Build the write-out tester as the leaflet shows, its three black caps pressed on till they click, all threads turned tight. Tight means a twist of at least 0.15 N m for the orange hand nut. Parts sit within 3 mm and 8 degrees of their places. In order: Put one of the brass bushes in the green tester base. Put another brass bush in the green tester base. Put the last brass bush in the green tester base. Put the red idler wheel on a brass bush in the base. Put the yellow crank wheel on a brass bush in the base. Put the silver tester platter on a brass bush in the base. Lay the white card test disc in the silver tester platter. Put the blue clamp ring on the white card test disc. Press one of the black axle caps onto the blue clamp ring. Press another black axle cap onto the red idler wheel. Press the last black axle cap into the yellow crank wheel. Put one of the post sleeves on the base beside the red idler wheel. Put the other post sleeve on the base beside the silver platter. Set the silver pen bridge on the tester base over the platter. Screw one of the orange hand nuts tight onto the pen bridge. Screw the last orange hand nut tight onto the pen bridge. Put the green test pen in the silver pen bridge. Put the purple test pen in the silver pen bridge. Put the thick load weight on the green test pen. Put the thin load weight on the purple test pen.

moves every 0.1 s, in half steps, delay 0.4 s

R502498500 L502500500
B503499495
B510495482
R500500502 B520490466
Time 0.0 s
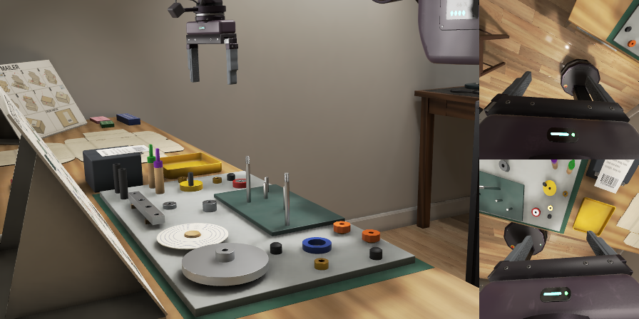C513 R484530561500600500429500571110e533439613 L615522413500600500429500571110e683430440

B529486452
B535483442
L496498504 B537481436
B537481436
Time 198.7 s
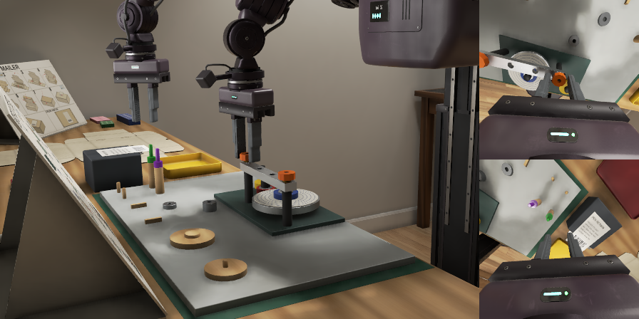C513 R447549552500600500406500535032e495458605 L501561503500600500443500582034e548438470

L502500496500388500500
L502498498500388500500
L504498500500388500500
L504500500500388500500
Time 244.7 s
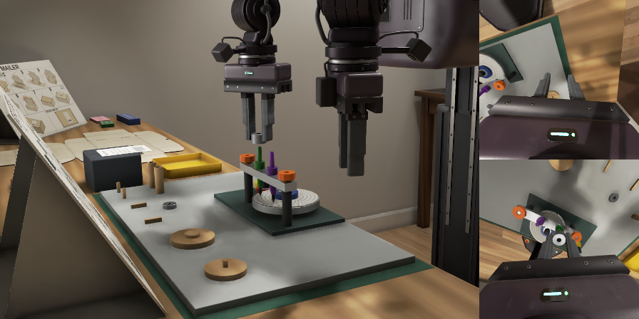C513 R506550492500600500419500558024e497456562 L535549430500600500506500400034e603457411

R502508504500500500500
R500508502
R500510502
R502510504
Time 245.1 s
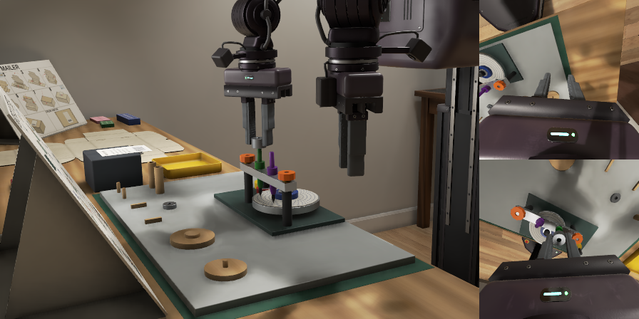C513 R506552492500600500419500558024e496457561 L535549430500600500506500400034e603457411

R502510504
R502508502
R502508502
R502510502
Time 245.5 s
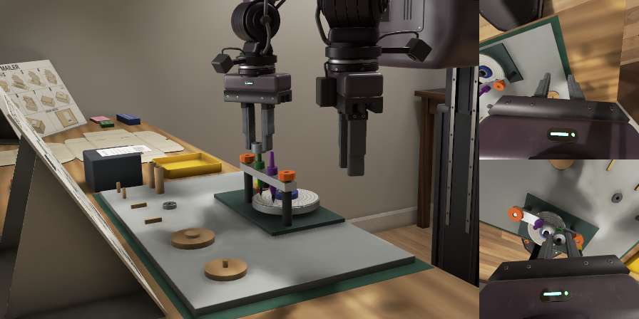C513 R506554492500600500419500558024e496458561 L535549430500600500506500400034e603457411

R500510502
R500506504500500500510
R502502504500500500509
hold
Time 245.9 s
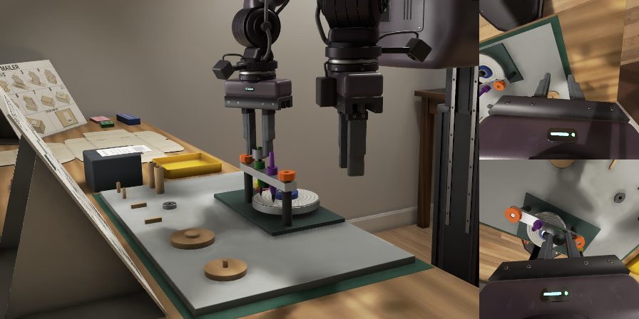C513 R506557492500600500419500558024e496460560 L535549430500600500506500400034e603457411

hold
hold
hold
hold
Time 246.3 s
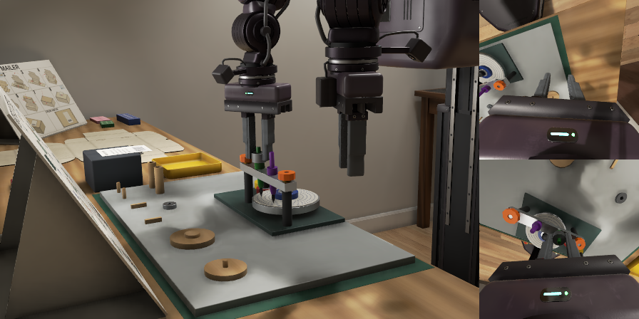C513 R506558492500600500419500558033e496461560 L535549430500600500506500400034e603457411

hold
R502476502
R498454504500498500507e506472504
R481456509500496500500e505470510
R461474515500494500500
R434504523500488500500
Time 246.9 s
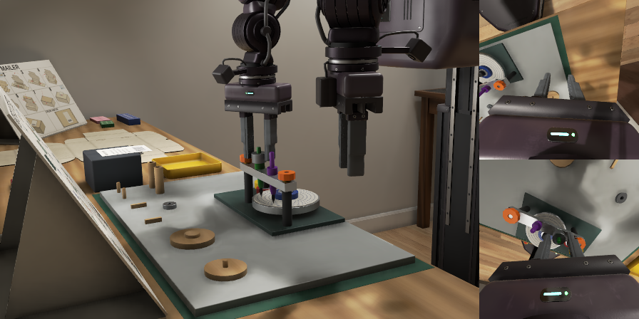C513 R506557492500600500419500558033e496461560 L535549430500600500506500400034e603457411

R416532530500484500500
R412550532500484500500
R414558532500486500500
R418560530500486502500
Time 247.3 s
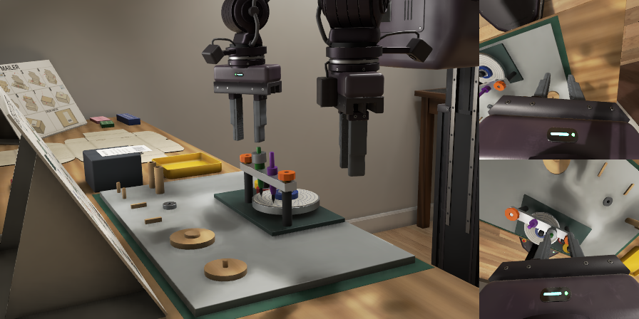C513 R500550494500600500416500555037e496455563 L535549430499600500506500400034e603457411

R420558530498486502500e494530496
R424560529498486500500e497532488
R432560523500488500500e497546484
R459552515500492502500e497550488
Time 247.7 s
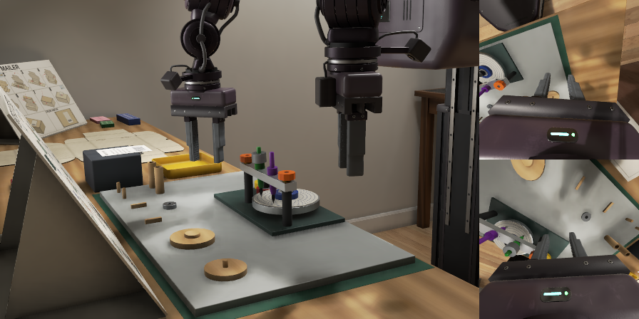C513 R478563502500600501410500543040e493462567 L535549430500600500506500400034e603457411

R487538507e499536492
R500520504e500522494
Le492492503
hold
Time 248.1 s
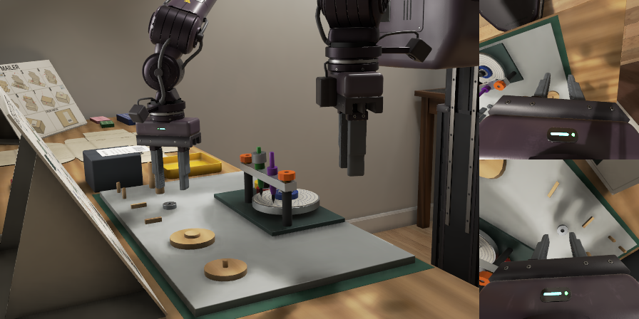C513 R464577506501600501406500535040e492471565 L535549430500600500506500400034e603457411

hold
hold
hold
hold
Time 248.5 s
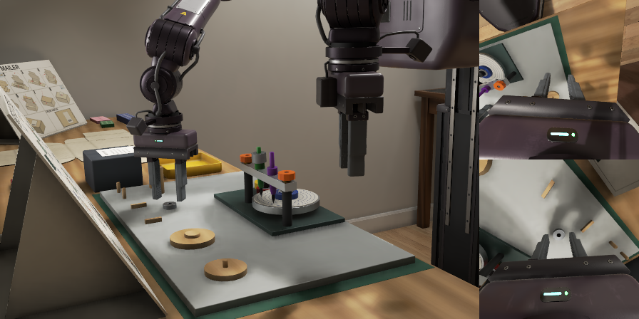C513 R463579507500600500406500534040e492473565 L535549430499600500506500400034e603456411

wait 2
R500506502
R500514502
R502516504
R502512504
R502506502
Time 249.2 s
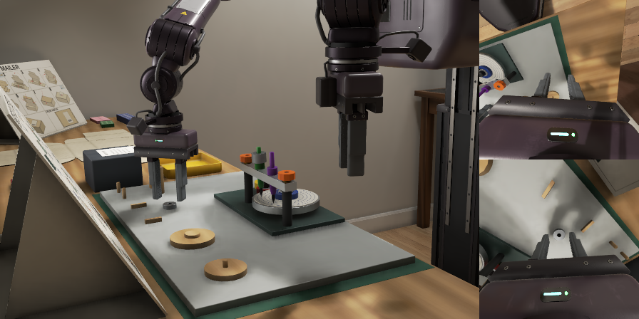C513 R463579506500600500406500535040e492473565 L535549430500600500506500400034e603456411

hold
hold
R502498504500500500473
hold
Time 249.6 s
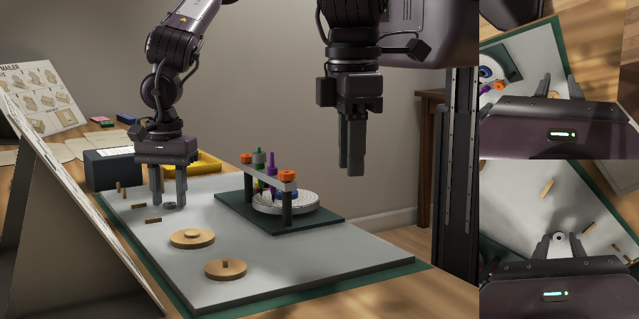C513 R463583506500600500406500535040e492475564 L535549430500600500506500400034e603456411

hold
hold
hold
hold
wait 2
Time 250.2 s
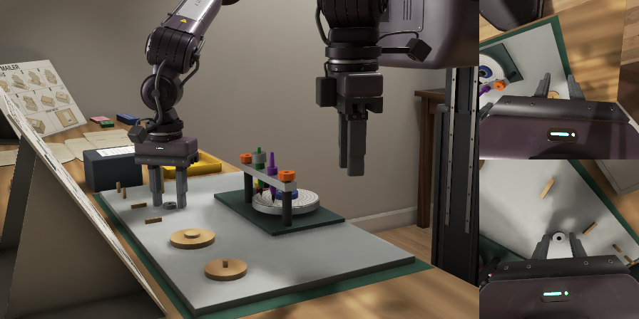C513 R463583507500600501406500535040e492475565 L535549430500600500506500400034e603456411

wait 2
R508480499
R519460493
R539446483
R562442470
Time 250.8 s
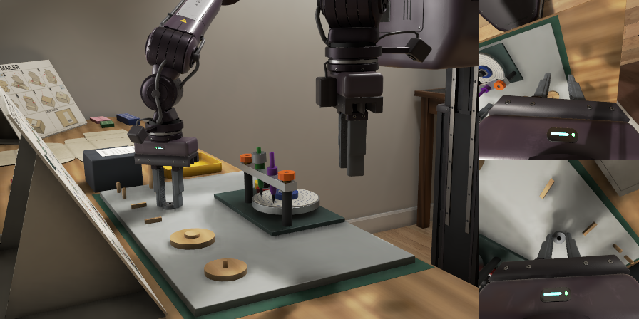C513 R463583507500600501406500535025e492475565 L535549430500600500506500400034e603456411

R573440465
R573440465e509470485
R573442465e512470479
R573442465e514470475
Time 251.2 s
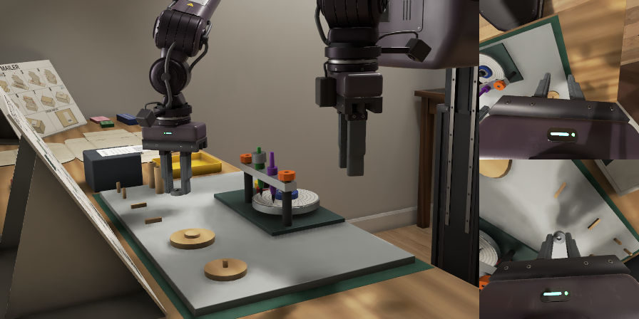C513 R472572502500600500406500535025e493469566 L535549430500600500506500400034e603456411

R575444465e516472473
R575446465
R577448463e525468462
R575454463e529462460
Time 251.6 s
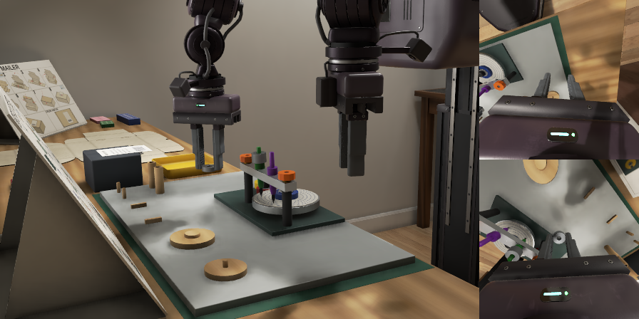C513 R486561495500600500406499535025e494463563 L535549430500600500506500400034e603456411

R564470471e525478466
R548488479e516494473
R527508490
R510520497
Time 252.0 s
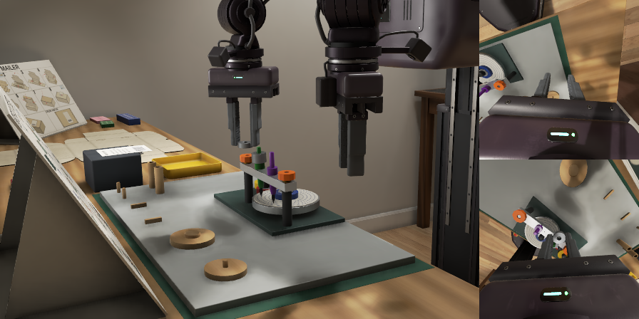C513 R504548485500600501406499535025e500454555 L535549430500600500506500400034e603456411

R504516500
hold
hold
hold
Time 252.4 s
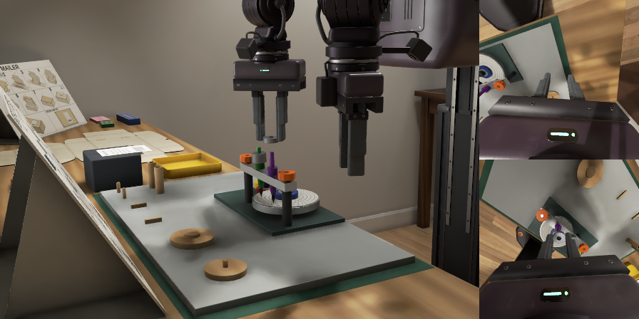C513 R511549481500600501406500535025e502454550 L535549430500600500506500400034e603456411

hold
hold
R500500504
R500502502
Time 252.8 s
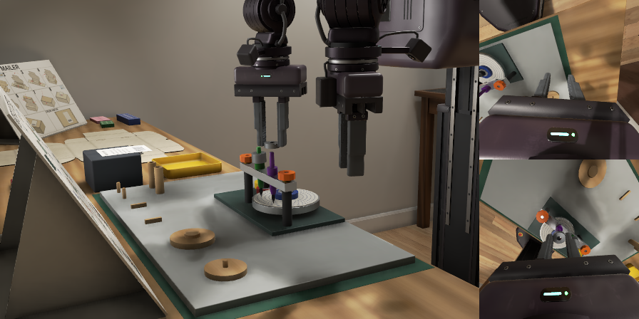C513 R511550481500600501406500535025e502455550 L535549430500600500506500400034e603456411

R502504502
R502508502
R502510504
R502508504
R502508502
R502512502
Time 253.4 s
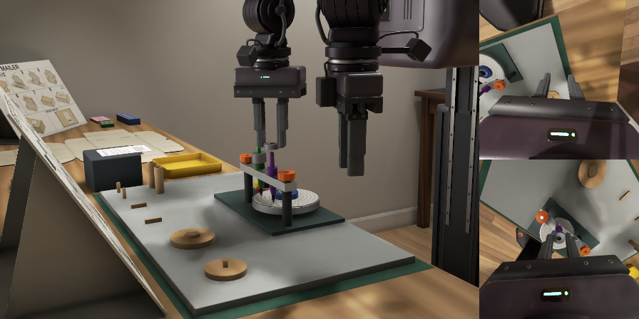C513 R511551481500600501406500535025e502456550 L535549430500600500506500400034e603456411

R502498504
hold
hold
R502498502
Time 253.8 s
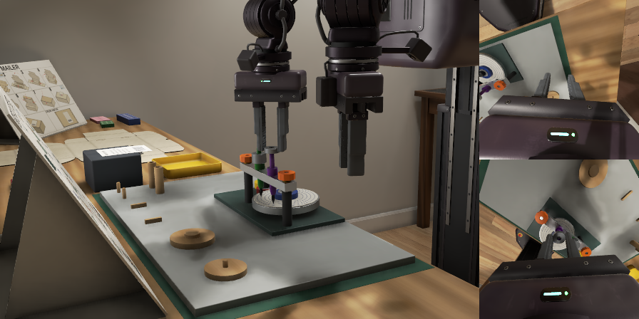C513 R511552481500600500406500535025e502456550 L535549430499600500506500400034e603456411

hold
hold
hold
hold
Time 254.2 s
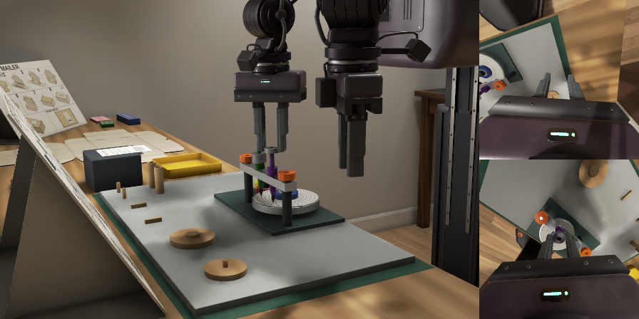C513 R511552481500600501406500535025e502456550 L535549430500600500506500400034e603456411

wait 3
R502500502
hold
R502498502
R504498502
R504498504
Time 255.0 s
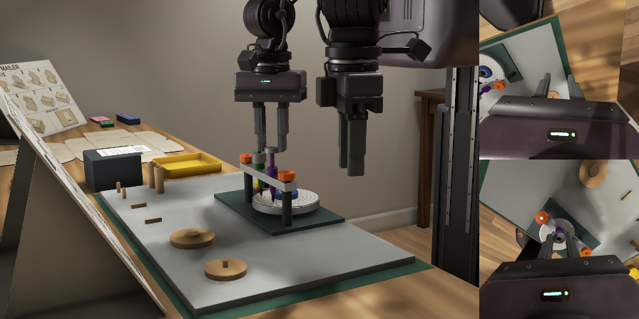C513 R511552481500600501406500535025e502456550 L535549430500600500506500400034e603456411

R502498506
hold
R500498504
R498500504
hold
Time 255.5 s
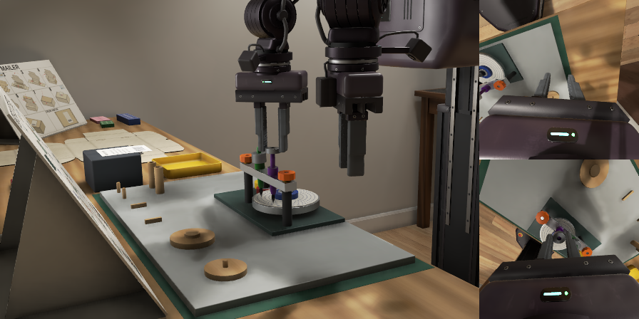C513 R512552481500600501406500535025e502456550 L535549430500600500506500400034e603456411

R500498502
R500498500
hold
R502500502
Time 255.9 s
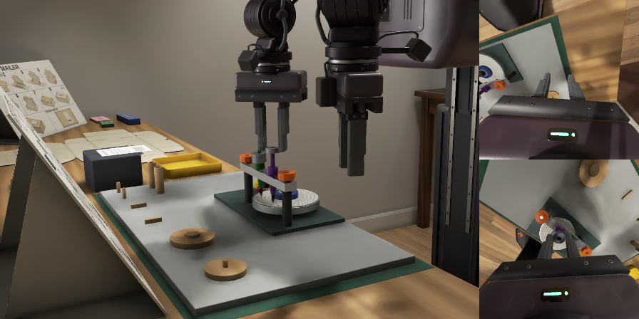C513 R511552481500600501406500535025e501456550 L535549430500600500506500400034e603456411

R504500502
R504502504
R502504504
R500508504
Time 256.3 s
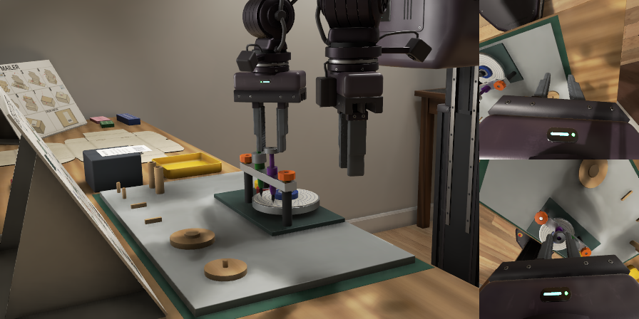C513 R511552481500600501406500535025e502457550 L535549430500600500506500400034e603456411

R500510502
R502510502
R502510502
R502510504
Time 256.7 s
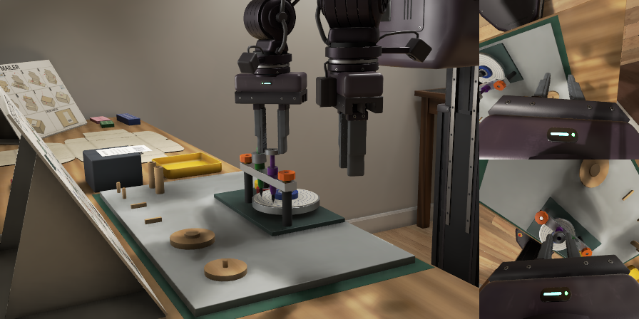C513 R511553481500600501406500535025e501457550 L535549430500600500506500400034e603456411

R502508504
R500508504
R500510502
R502506502
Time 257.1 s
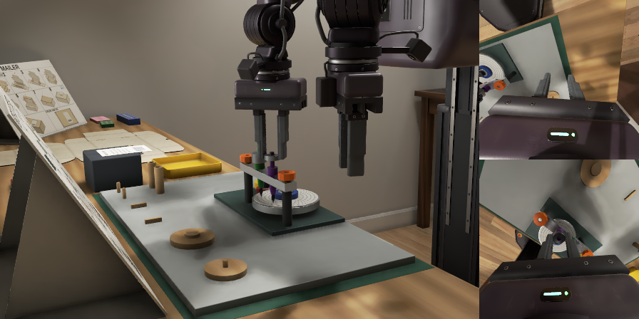C513 R511556481500600501406500535025e501459549 L535549430500600500506500400034e603456411

hold
hold
R500498504498500500510
R500498504498500500509
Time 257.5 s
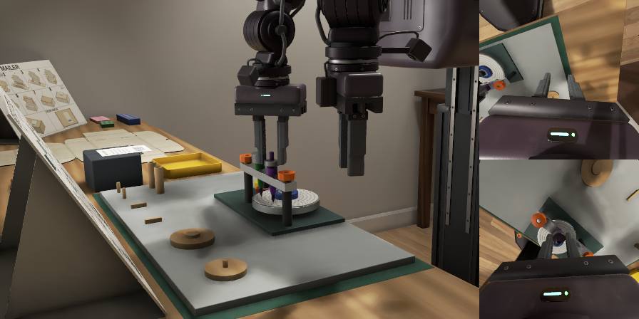C513 R511558481500600501406500535025e501460549 L535549430500600500506500400034e603456411

R502500502500500500500
R502500502
hold
hold
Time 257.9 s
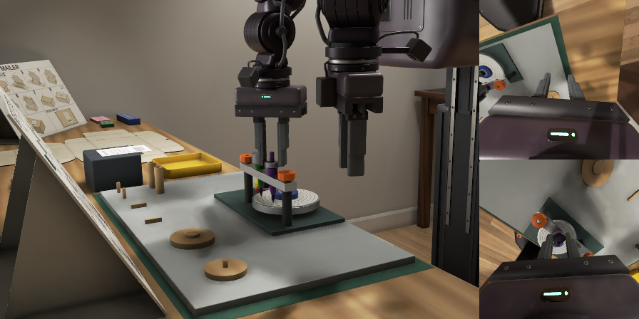C513 R511558481500600500406500535025e501460550 L535549430500600500506500400034e603456411

hold
hold
hold
R500474502
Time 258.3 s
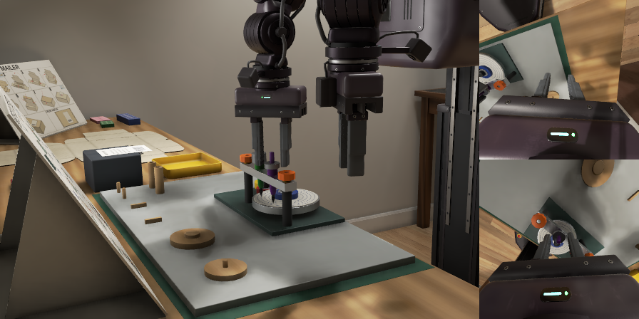C513 R511558481500600500406500535034e501460549 L535549430500600500506500400034e603456411

R500450506500500500526
R492448526
R480456549e489468545
R467470574e479474569
R457484593e474484586
R455490601e477492593
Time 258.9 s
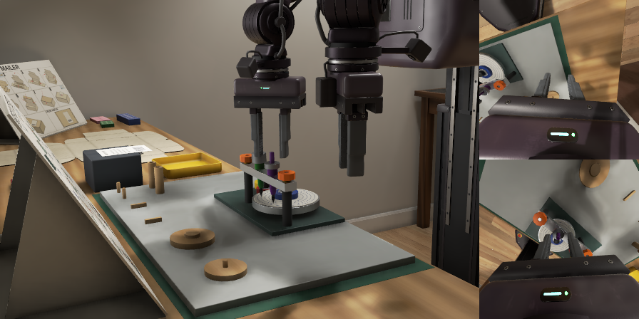C513 R511553482500600500406500535034e501457551 L535549430500600500506500400034e603456411

R457488599e485492595
R457488599e493492594
R457488599e499494594
R457490599e505498595
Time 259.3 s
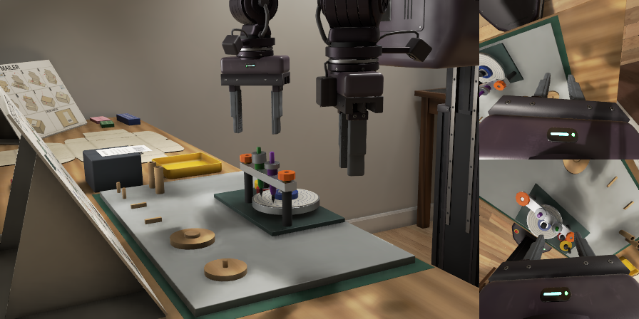C513 R503546499500600500406500535060e495451572 L535549430500600500506500400034e603456411

R455490601e511502593
R455490599e518502591
R459490591e520504580
R471492570
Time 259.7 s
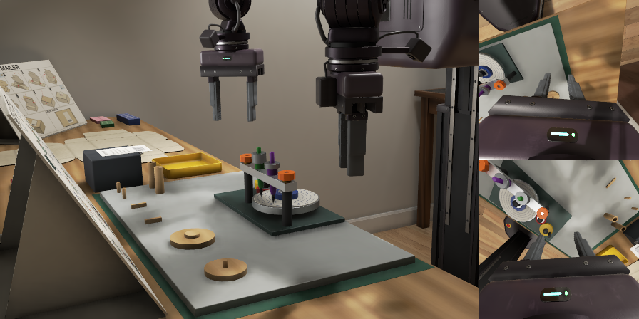C513 R493544521500600500406500534060e495450594 L535549430500600500506500400034e603456411

R483494545
R492498522
R498498506
hold
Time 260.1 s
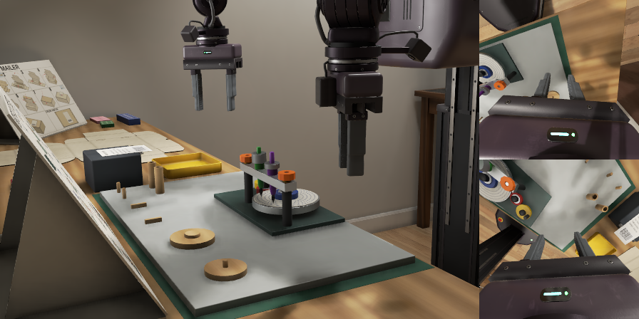C513 R483542542500600500406500535060e500451613 L535549430500600500506500400034e603456411

hold
hold
hold
hold
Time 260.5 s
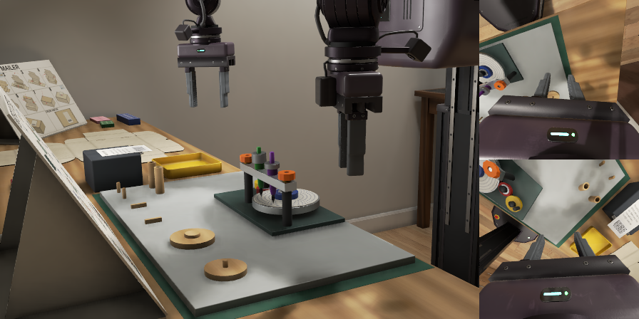C513 R482541546500600500406500534060e501452615 L535549430500600500506500400034e603456411

R504498500
hold
R502500500
hold
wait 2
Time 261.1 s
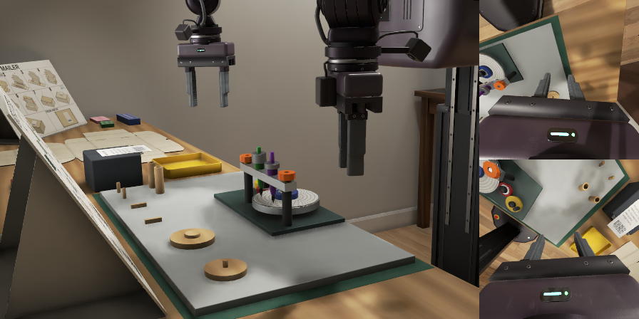C513 R482541546500600500406500535060e501452614 L535549430500600500506500400034e603456411

hold
hold
hold
hold
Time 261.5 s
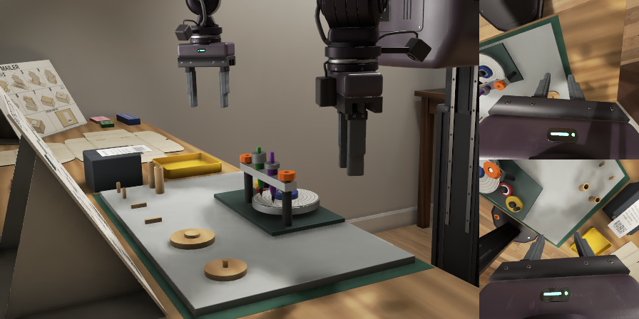C513 R482541546500600500406500535060e500452614 L535549430500600500506500400034e603456411

hold
hold
hold
hold
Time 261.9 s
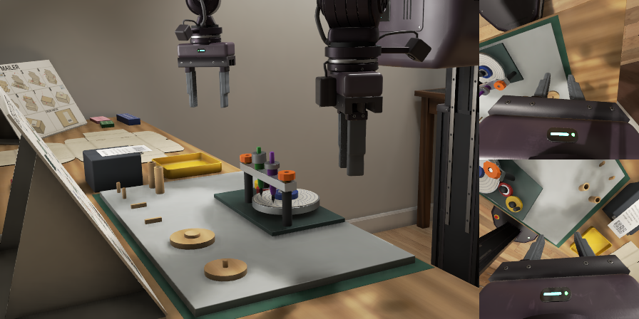C513 R482541546500600500406500535060e500452614 L535549430500600500506500400034e603456411

done
